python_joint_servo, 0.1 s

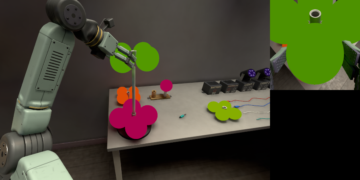R joints -44 91 31 97 88 98 -9, 748 -40 439, 54 -55 -64, -71 -70 0, 98. Torso joints 612. Base. Head -9 30. Camera 245 -14 586, 86 -14 -50, -16 -99 0
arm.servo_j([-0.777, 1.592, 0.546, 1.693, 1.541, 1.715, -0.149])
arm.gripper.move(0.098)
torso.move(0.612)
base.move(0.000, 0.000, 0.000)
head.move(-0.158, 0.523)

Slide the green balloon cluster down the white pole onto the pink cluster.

arm.servo_j([-0.790, 1.556, 0.561, 1.731, 1.550, 1.705, -0.150])
arm.gripper.move(0.096)
